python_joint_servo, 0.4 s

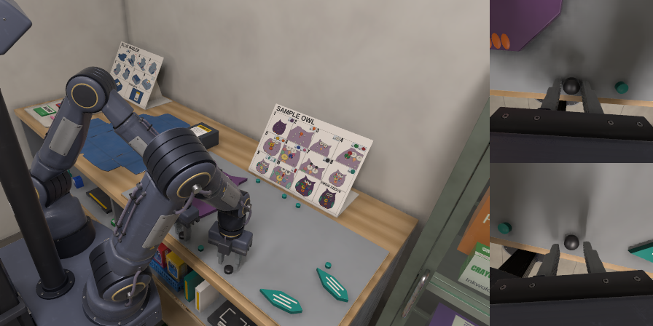R joints 16 12 8 127 -33 42 -3, 333 -274 47, 0 0 -100, 35 -94 0, 38. L joints -58 48 -15 107 -5 40 51, 325 -77 24, 0 0 -100, 1 -100 0, 32. Torso joints 508. Base. Camera -141 -694 799, 65 53 -55, 67 -74 7
right.servo_j([0.278, 0.217, 0.137, 2.222, -0.577, 0.738, -0.059])
right.gripper.move(0.038)
left.servo_j([-1.009, 0.834, -0.254, 1.875, -0.079, 0.703, 0.886])
left.gripper.move(0.032)
torso.move(0.508)
base.move(0.000, 0.000, 0.000)

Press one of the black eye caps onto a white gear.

left.servo_j([-1.012, 0.827, -0.255, 1.875, -0.080, 0.711, 0.886])
left.gripper.move(0.000)
